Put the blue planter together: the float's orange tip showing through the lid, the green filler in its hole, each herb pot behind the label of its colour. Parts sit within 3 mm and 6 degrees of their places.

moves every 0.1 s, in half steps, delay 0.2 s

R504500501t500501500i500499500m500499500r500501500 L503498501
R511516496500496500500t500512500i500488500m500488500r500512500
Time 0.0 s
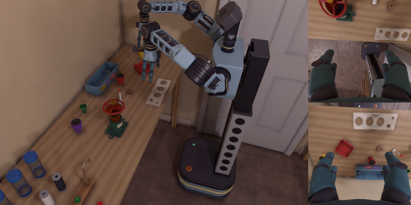C542 R488685599500600500473500404112t519434631i519566631m481566631r481434631e561644619 L499674498500600500527500596112t519566631i519434631m481434631r481566631e549633441

R522540489500488500500
R534570481500482500500t500511500i500489500m500489500r500511500
R544590474500476500500t500511499i500490499m500490499r500510499
R550602472500472500500t500511500i500489500m500489500r500511500
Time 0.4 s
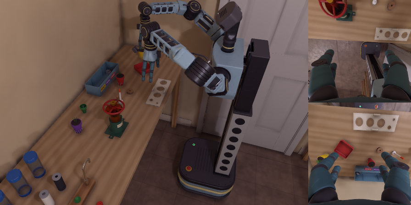C542 R491691597500600500478500402092t519446631i519554632m481554632r481446632e563644623 L499673498500600500527500596112t519566631i519434631m481434631r481566631e549633441

R553606469498470501500t500511500i500489500m500489500r500511500
R553606469498470501500t500512500i500489500m500489500r500511500
R553606467498472501500t500511500i500489500m500489500r500511500
R547598471499474498500t500512500i500489500m500489500r500511500
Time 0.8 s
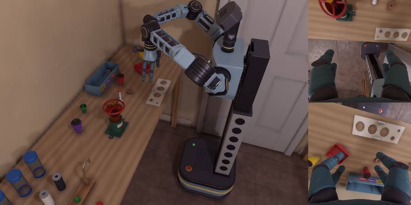C542 R499710592499600500495500400066t519460631i519542631m481542631r481458631e565648630 L499673498500600500527500596112t519566631i519434631m481434631r481566631e549633441

R542586474499478498500t500512500i500488500m500488500r500512500
R530560482500484500500t500511500i500488500m500488500r500512500
R518532490498490501500t500506500i500489500m500489500r500511500
R510512497t500504500i500494500m500494500r500506500
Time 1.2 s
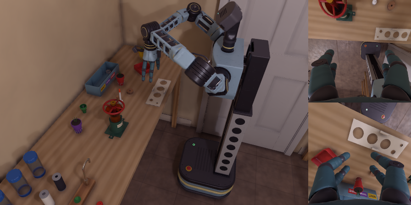C542 R506725587500600501509501400039t519474631i519529632m481529632r481471632e565652633 L499673498500600500527500596112t519566631i519434631m481434631r481566631e549633441

Rt500503499i500496499m500496499r500504499
Rt500501500
hold
hold
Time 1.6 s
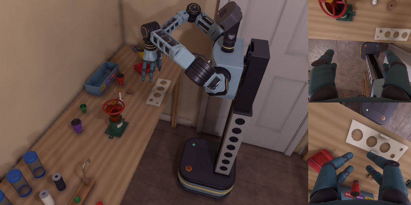C542 R507727587500600500511500401028t519478631i519522631m481522631r481478631e565653634 L499673498500600500527500596112t519566631i519434631m481434631r481566631e549633441

hold
R503498501
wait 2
R504498501 B501500501
B506501508
B516503520
L497502499 B527506533
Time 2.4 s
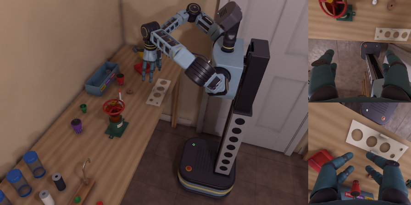C542 R506726586500600500511500401028t519478631i519522631m481522631r481478631e563652633 L499673497500600500527500596112t519566631i519434631m481434631r481566631e548633441

B537509544
B544511553
B548512559
B549512562
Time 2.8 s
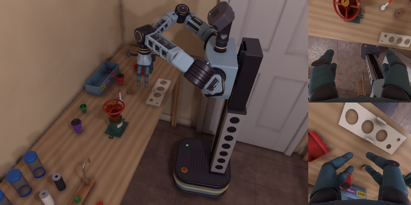C542 R484727573500600499524499403028t519478631i519522631m481522631r481478631e536653627 L489673484500600500514500599112t519566631i519434631m481434631r481566631e545633434

B548512561
B545511557
B540509549
B533507540
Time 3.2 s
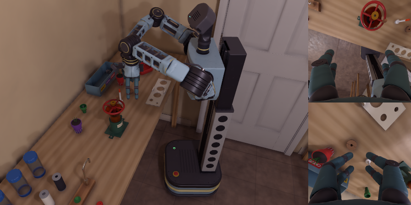C542 R457727548500600500541500409028t519478631i519522631m481522631r481478631e498652611 L478674461500600500496500600112t519566631i519434631m481434631r481566631e543633422

B523505529
B512503516
hold
hold
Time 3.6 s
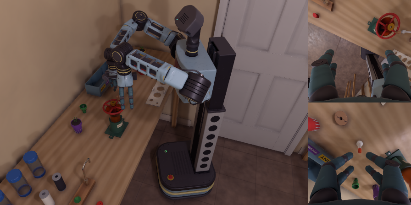C542 R445727534500600500549500413028t519478631i519522631m481522631r481478631e480652601 L473674449500600500487500599112t519566631i519434631m481434631r481566631e543633417

hold
hold
hold
hold
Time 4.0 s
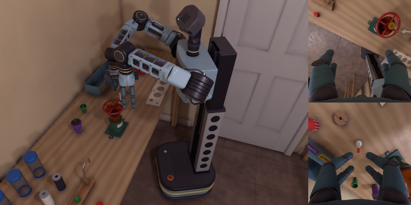C542 R446726535500600500549500413028t519478631i519522631m481522631r481478631e481652601 L475673450500600500487500599112t519566631i519434631m481434631r481566631e542633417

hold
hold
hold
hold
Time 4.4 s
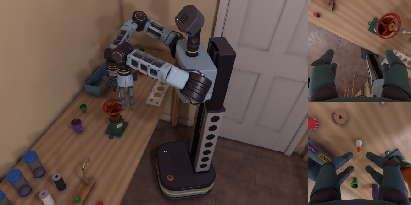C542 R446726534500600500549500413028t519478631i519522631m481522631r481478631e480652601 L474673450500600500487500599112t519566631i519434631m481434631r481566631e542633417

hold
R501512504
R504522505
R504528505
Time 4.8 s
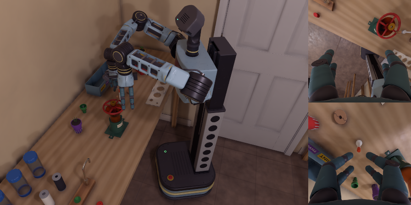C542 R446727534500600500549500413028t519478631i519522631m481522631r481478631e480653601 L474674450500600500487500599112t519566631i519434631m481434631r481566631e542633417

R501528504t500505500i500496501m500496501r500504501
R501524502
R501522502i500496500m500496500r500504500
R503518501t500503499i500496499m500496499r500504499
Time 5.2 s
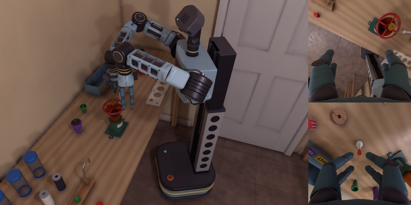C542 R446732535500600500549500413022t519482631i519520631m481520631r481480631e479655601 L474674450500600500487500599112t519566631i519434631m481434631r481566631e542633417

R503516501t500501500i500498500m500498500r500502500
R503512501i500499500m500499500r500501500
R503508501t500499500
R503504501
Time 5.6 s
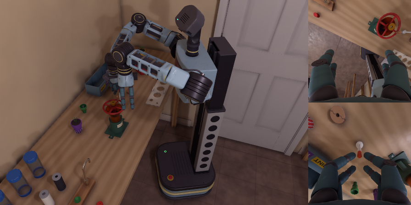C542 R446735535500600500549500413017t519484631i519517631m481517631r481483631e479656600 L474674450500600500487500599112t519566631i519434631m481434631r481566631e542633417

hold
hold
Rt500504500i500495500m500495500r500505500
hold
Rt500504500i500495500m500495500r500505500
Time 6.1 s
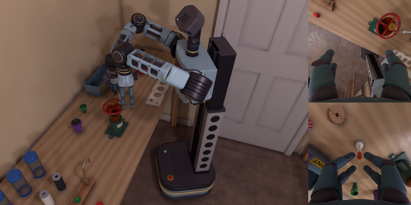C542 R446736535500600500549500413016t519484631i519516631m481516631r481484631e479656600 L474674450500600500487500599112t519566631i519434631m481434631r481566631e542633417

Rt500505500i500495500m500495500r500505500
Ri500495500m500495500r500505500
Rt500499500i500499500m500495500r500505500
Rt500499500m500495500r500505500
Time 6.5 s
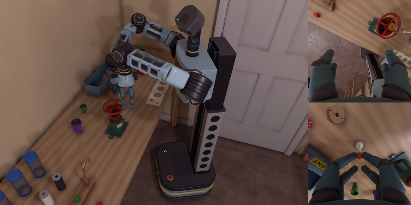C542 R446736535500600500549500413007t519488631i519512632m481510631r481490631e479656600 L474674450500600500487500599112t519566631i519434631m481434631r481566631e542633417

Rt500503499i500496498m500498499r500502499
Rt500505499i500495499m500498499r500502499
Ri500495499
Rt500503499
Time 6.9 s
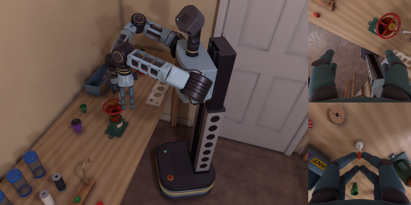C542 R446736535500600500549500413007t519488631i519511631m481507631r481493631e479656600 L474674450500600500487500599112t519566631i519434631m481434631r481566631e542633417

Ri500495498
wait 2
R498472513500492500500
R494442527500482500500
R485420555500468500500
R478414578500456500500
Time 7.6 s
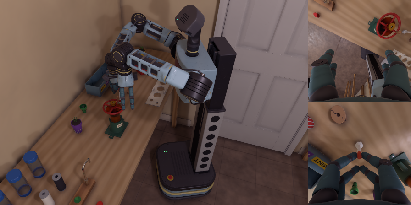C542 R445732537500600500553500415006t519488631i519511632m481507631r481493631e480655602 L474674450500600500487500599112t519566631i519434631m481434631r481566631e542633417

R471414597502450499500
R469416604502448499500
R468418606502446499500
R467422609502446499500
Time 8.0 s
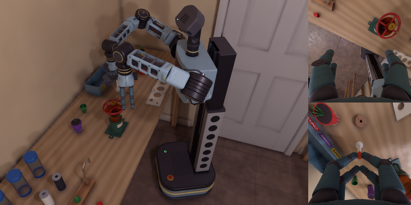C542 R441717551500600500574500432006t519488631i519511632m481507631r481493631e485653613 L474673450500600500487500599112t519566631i519434631m481434631r481566631e542633417

R466432613503446501500e533500544
R463446618503446501500e529504539
R463472624502446499500e524512537
R460494628502446499500
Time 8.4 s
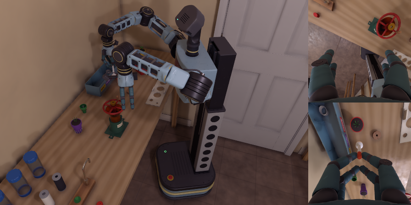C542 R434705570500600500591500459006t519488631i519511632m481507631r481493631e491653622 L474674450500600500487500599112t519566631i519434631m481434631r481566631e542633417

R460514629502446499500
R460524629503446501500
R460528629503446501500
R462530627503448501500
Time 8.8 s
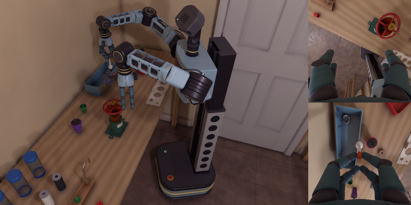C542 R427706592500600499600500490006t519488631i519511632m481507631r481493631e494658628 L474673450500600500487500599112t519566631i519434631m481434631r481566631e542633417

R466528615503452501500
R471524597503460501500
R482516562503474501500
hold
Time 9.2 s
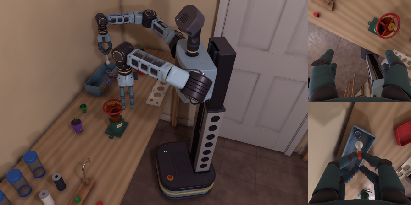C542 R421710612501600500598500519006t519488631i519511632m481507631r481493631e495662630 L474673450500600500487500599112t519566631i519434631m481434631r481566631e542633417

R499502509
hold
hold
hold
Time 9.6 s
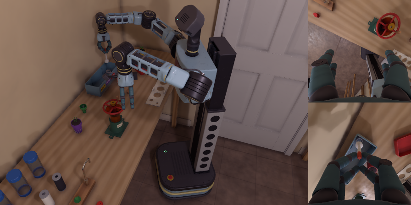C542 R419712616500600501597500525006t519488631i519511632m481507631r481493631e494663630 L474673450500600500487500599112t519566631i519434631m481434631r481566631e542633417

hold
hold
R503498497
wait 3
R502514499
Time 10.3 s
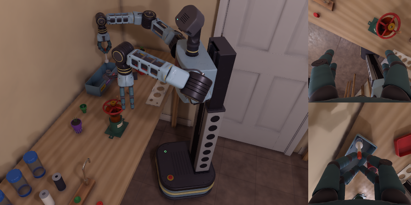C542 R419712616500600501597500524006t519488631i519511632m481507631r481493631e494663630 L474673450500600500487500599112t519566631i519434631m481434631r481566631e542633417

R502532499499500498500
R502554499e496512499
R502568499497500499500e496516501
R502568499
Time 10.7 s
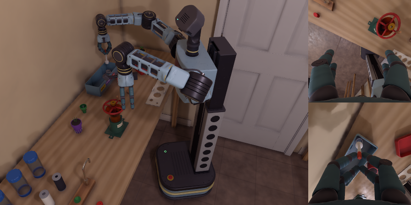C542 R419716616501600500597499524006t519488631i519511632m481507631r481493631e494664630 L474673450500600500487500599112t519566631i519434631m481434631r481566631e542633417

R504562499
R504550499
R504536499
R502526499
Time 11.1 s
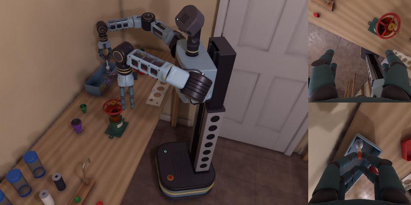C542 R419728615501600500597499524006t519488631i519511632m481507631r481493631e494667631 L474673450500600500487500599112t519566631i519434631m481434631r481566631e542633417

R502520499
R502518499
R502514499
R502510499
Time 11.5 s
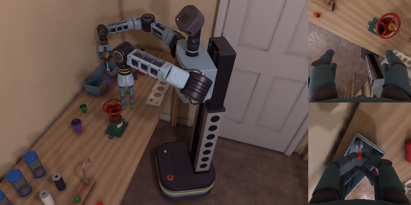C542 R419732615501600500597499524006t519488631i519511632m481507631r481493631e493669631 L474673450500600500487500599112t519566631i519434631m481434631r481566631e542633417

R504506499
hold
hold
hold
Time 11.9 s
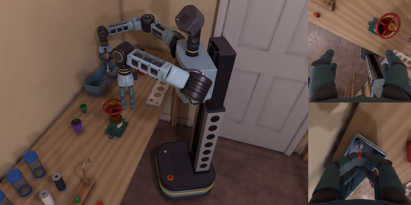C542 R419734615501600500597499525006t519488631i519511632m481507631r481493631e494669631 L474673450500600500487500599112t519566631i519434631m481434631r481566631e542633417

R502498499t500502499i500497499m500499499r500501499
Rt500501500i500499500
Rt500499500i500501500m500501500r500499500
Rt500497500i500503500m500503500r500497500
Rt500495499i500505499m500506500r500494500
Rt500490499i500510499m500513500r500487500
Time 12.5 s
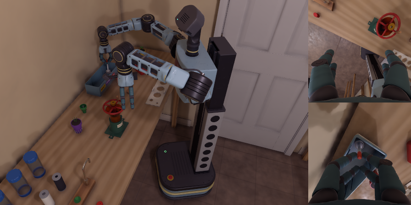C542 R419734615501600499597499524009t519487631i519512632m481508631r481492631e493669631 L474673450500600500487500599112t519566631i519434631m481434631r481566631e542633417

Rt500493500i500508499
hold
Ri500502500
hold
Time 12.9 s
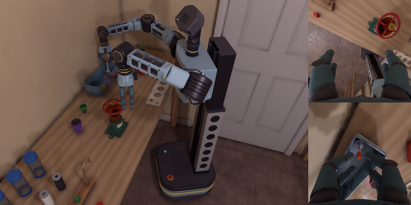C542 R419734615501600499597499524026t519479631i519521631m481520631r481480631e493669631 L474673450500600500487500599112t519566631i519434631m481434631r481566631e542633417

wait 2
R504470499
R509446495500502500500t500494500i500506500m500507500r500493500
R536440482500508500500t500482500i500518500m500519500r500481500
R568454469503514501500t500471500i500529500m500529500r500471500
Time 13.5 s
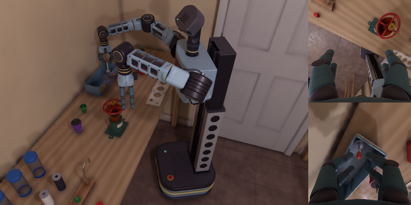C542 R419732615501600499597499524027t519478631i519522631m481521631r481479631e494668631 L474673450500600500487500599112t519566631i519434631m481434631r481566631e542633417

R582472462503516501500t500468500i500535500m500535500r500465500
R577486466500514500500
R552496478t500487499
R527500487499504498500
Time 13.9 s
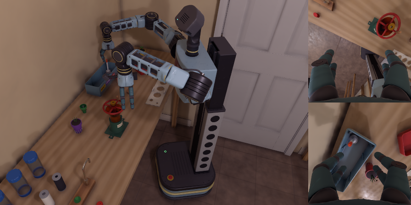C542 R429724611500600501599500517089t519446632i519552632m481552632r481448632e502668638 L474673450500600500487500599112t519566631i519434631m481434631r481566631e542633417

hold
hold
hold
hold
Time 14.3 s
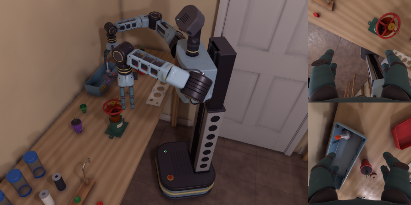C542 R434724609500600500599500514107t519438631i519561631m481562631r481438631e504668639 L474674450500600500487500599112t519566631i519434631m481434631r481566631e542633417

B499503497
B498511490
B495523479
B493535467
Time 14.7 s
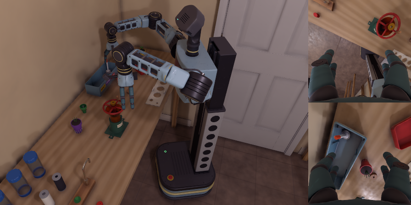C542 R435724609500600500599500514107t519438631i519562631m481562631r481438631e506668638 L474673450500600500487501599112t519566631i519434631m481434631r481566631e541633416

B491545458
B491553451
R501498497 B490559445
B489562441
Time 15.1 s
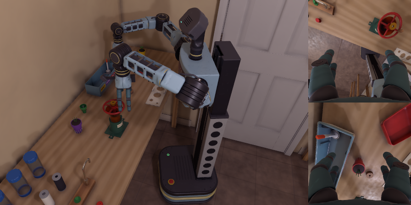C542 R450724606500600500600500503107t519438631i519562631m481562631r481438631e526668627 L472673444500600500498500600112t519566631i519434631m481434631r481566631e534633401

B489563441
B490561443
B490557446
B491551452
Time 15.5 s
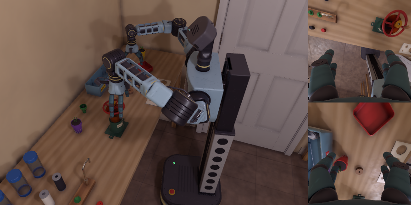C542 R473724599500600500599500486107t519438631i519562631m481562631r481438631e551668605 L466673436500600500516500599112t519566631i519434631m481434631r481566631e520633383

B492543460
B494533469
B496521480
B498509491
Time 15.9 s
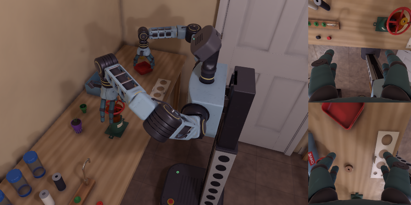C542 R489724590500600500596500472107t519438631i519562631m481562631r481438631e567668588 L460674429500600500529500596112t519566631i519434631m481434631r481566631e507633371

hold
hold
hold
hold
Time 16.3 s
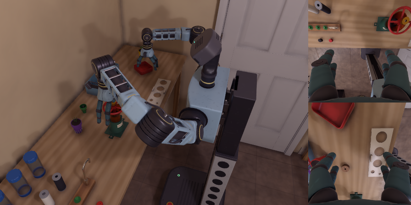C542 R492724589501600500595500470107t519438631i519562631m481562631r481438631e569668586 L459674429500600500531500595112t519566631i519434631m481434631r481566631e506633370

hold
R518516476
R535536458
R554556437
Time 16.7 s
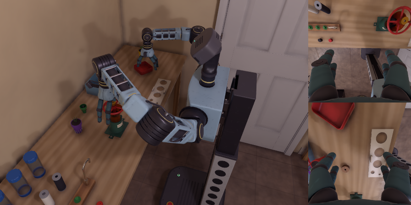C542 R492724589500600500595500470107t519438631i519562631m481562631r481438631e569669586 L459673429500600500531500595112t519566631i519434631m481434631r481566631e506633369

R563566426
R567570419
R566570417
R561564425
